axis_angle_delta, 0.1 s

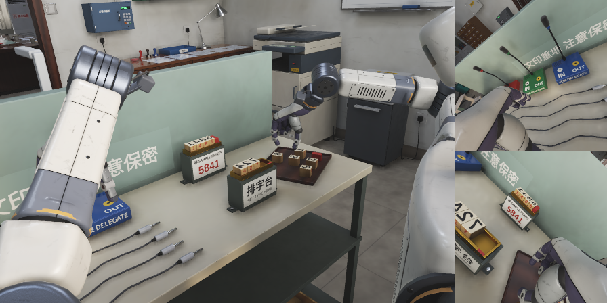R 482 -464 890, 0 0 -100, 99 -16 0, 27, tips 15 18 124, 15 76 126, 6 44 74, -10 41 66, -21 39 60. L 619 126 1012, 0 0 -100, -100 0 0, 96, tips 15 12 123, 21 -106 124, 4 -106 125, -13 -107 122, -28 -104 102. Camera 137 462 1295, 47 -79 -40, -87 -49 -5

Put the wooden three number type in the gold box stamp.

right position: -1.0 -2.8 -1.3; rotation: 0.00 -0.04 1.00 2.0; thumb: 0.0 0.0 0.0; index: 0.0 0.0 0.0; middle: 0.0 0.0 0.0; ring: 0.0 0.0 0.0; little: 0.0 0.0 0.0
left position: 0.0 0.0 0.0
